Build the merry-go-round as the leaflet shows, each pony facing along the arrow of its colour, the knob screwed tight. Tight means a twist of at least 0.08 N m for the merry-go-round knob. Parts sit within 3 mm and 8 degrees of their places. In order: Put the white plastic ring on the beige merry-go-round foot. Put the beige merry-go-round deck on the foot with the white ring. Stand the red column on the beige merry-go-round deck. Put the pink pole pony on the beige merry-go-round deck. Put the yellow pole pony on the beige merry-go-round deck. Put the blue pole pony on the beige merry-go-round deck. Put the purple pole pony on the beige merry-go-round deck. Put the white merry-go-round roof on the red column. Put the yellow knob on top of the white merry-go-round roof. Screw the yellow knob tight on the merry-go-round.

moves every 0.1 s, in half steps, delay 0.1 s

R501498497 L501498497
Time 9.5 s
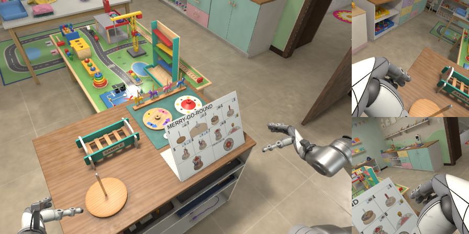C547 R598682389428559538544496590104t509490633i525612635m507613635r489613631e686699308 L421673315539567563592470475104t509510633i525388635m506387635r489387631e416676202

Ri499500500m500498500
Ri497500500m499479498r500489501
Ri494500500m498453484r499455493
Ri493500499m500442458r499437468
Rm501458454r500446443
Rm502482467r501475449
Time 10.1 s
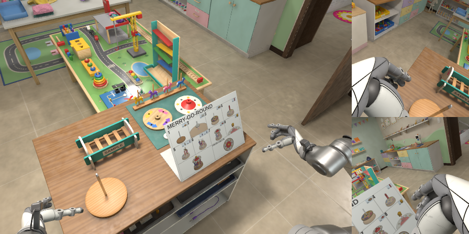C547 R598682389428559538544496590075t509490633i517612634m506551597r488548600e686699308 L421673315539567563592470475104t509510633i525388635m507387635r489387631e415676203

Rr501495476
Rm500499493r501499493
Rm500500495r501501497
hold
hold
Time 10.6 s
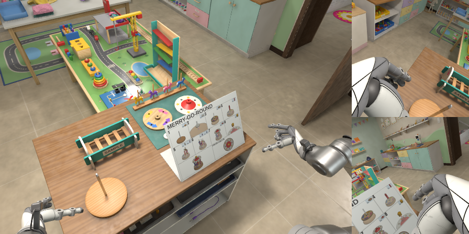C547 R598682389428559538544496590073t509490633i517612634m507547580r490544571e686699308 L421673315539567563592470475104t509510633i525388635m507387635r489387631e416676203

hold
R501496497
R501490497e499492503 L501490497e500494500
R499480498e499482503 L501480497e500482500
R499472498e501470502 L500470496e500472500
R500464496e501464502 L499464496e500466500
R500454496e500458504 L499454498e499460503
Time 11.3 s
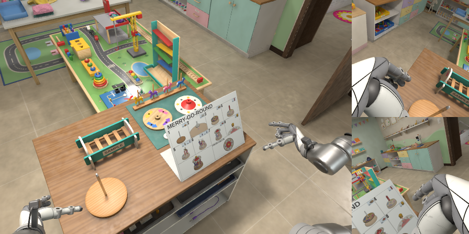C547 R598677390428559538544496590073t509490633i517612634m507547580r490544571e686694308 L421668315539567563592470475104t509510633i525388635m506387635r489387631e415670202

R501446497e500450506 L501446497e500452504
R501444497e500448506 L501446497e499452503
R501452497e500454504 L501454497e500456500
R501454497e499456503 L501454497e500458500
R501454497e501456502 L501456497e500458500
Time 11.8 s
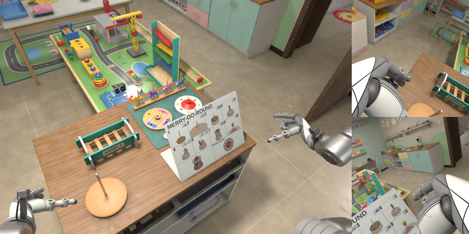C547 R598664389428559538544496590073t509490633i517612634m507547580r490544571e686681309 L421655316539567563592470475104t509510633i525388635m506387635r489387631e415657203

R501458497e500458500 L501458497e500460500
R501458497e500458500 L500458496e500460500
R501456497e499456503 L500456496e500458500
R501454497e500456504 L501454497e501458502
R500456496e499458503 L499458498e501460502
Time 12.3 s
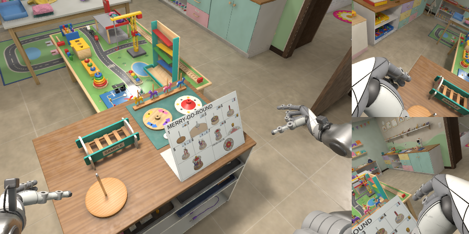C547 R598652390428559538544496590073t509490633i517612634m507547580r490544571e686669309 L421643315539567563592470475104t509510633i525388635m507387635r489387631e415646203

R499456496e501456502 L499458498e500458500
R499456498e501456502 L501456497e500458500
R501456497e501456502 L500454496e500458500
R501456497e501458502 L500456496e500460500
R501454497e499456503 L501454497e501458502
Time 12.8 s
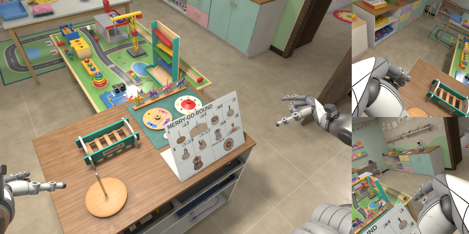C547 R598641390428559538544496590073t509490633i517612634m507547580r490544571e686658309 L421632315539567563592470475104t509510633i525388635m507387635r489387631e415634203

R501454497e499456503 L501454497e501456502
R500454496e501454502 L501454497e500456500
R500456496e501456502 L500458496e500460500
R501456497e499458503 L500458496e500460500
R501458497e498460501 L501458497e500460500
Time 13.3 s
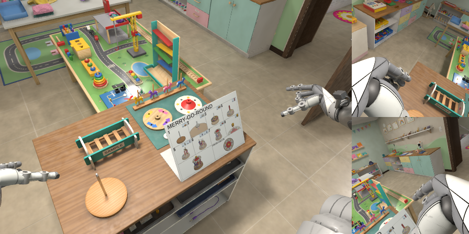C547 R598629389428559538544496590073t509490633i517612634m507547580r490544571e686646309 L421620315539567563592470475104t509510633i525388635m506387635r489387631e415622203

R501464497e499460498 L501464497e500462500
R500472496e499468496 L501472497e499470498
R500482496e498480501 L500482496
hold
R501496497
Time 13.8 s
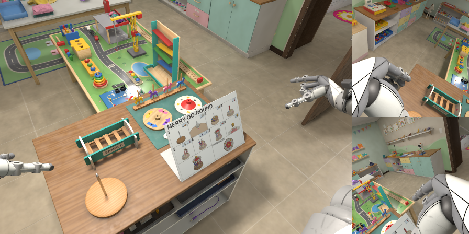C547 R598622389429559538544496590073t509490633i517612634m507547580r490544571e686639308 L421613315539567563592470475104t509510633i525388635m507387635r489387631e416616202

hold
L501496497
hold
hold
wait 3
B500498502
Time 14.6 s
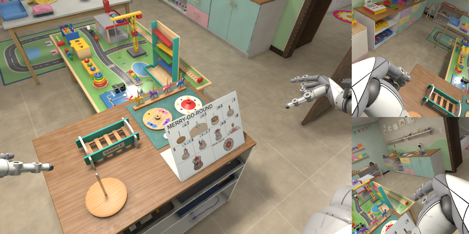C547 R598622389428559538544496590073t509490633i517612634m507547580r490544571e686639308 L421613315539567563592470475104t509510633i525388635m507387635r489387631e416616202

B498493508
B497485517
B495476525
B494468533
B493461542
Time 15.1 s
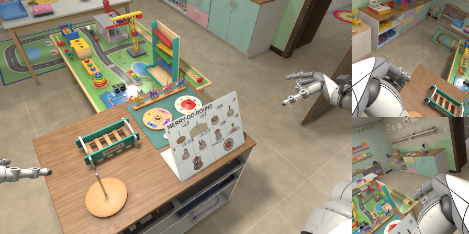C547 R594621395427559534539496592073t509490633i517612634m507547580r490544571e688639322 L422613311535567565593470480104t509510633i525388635m507387635r489387631e426616197

B492454549
B491448555
B491444561
B490439565
B490436568
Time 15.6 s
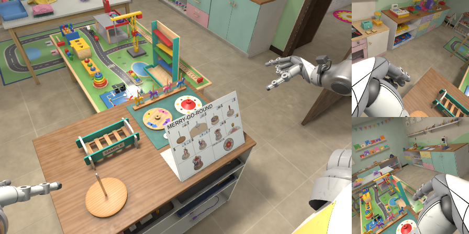C547 R582622416421559518519496598073t509490633i517612634m507547580r490544571e687639366 L430613299521567571595470500104t509510633i525388635m507387635r489387631e458616188

B490434571
B490432573
B489432572
B489433571
B490435570
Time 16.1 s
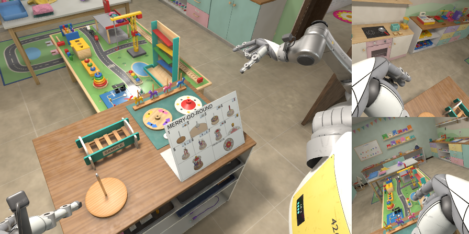C547 R559622440419559496492496600073t509490633i517612634m507547580r490544571e674639419 L444613286501567574592470525104t509510633i525388635m507387635r489387631e501616186

B490438567
B491442562
B491447556
B492453550
B493460544
